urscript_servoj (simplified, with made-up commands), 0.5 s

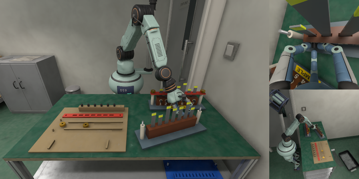R joints -28 37 108 106 14 29, 509 348 57, 36 48 -80, -14 -82 -56, 18, tips 0 -19 146, 15 10 146, -11 6 144. Torso joints 313. Base. Camera 1039 66 493, -88 1 -47, 1 100 0
servoj([-0.4857, 0.6512, 1.8853, 1.8474, 0.2380, 0.5110])
rq_move(223)
set_thumb([0.000, -0.019, 0.146])
set_index([0.015, 0.010, 0.146])
set_middle([-0.011, 0.006, 0.144])
set_torso([0.313])
set_base([0.000, 0.000, 0.0000])

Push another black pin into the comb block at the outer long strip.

servoj([-0.4575, 0.5830, 1.9419, 1.6668, 0.2695, 0.6999])
rq_move(215)
set_thumb([0.000, -0.020, 0.146])
set_index([0.017, 0.010, 0.147])
set_middle([-0.016, 0.009, 0.146])
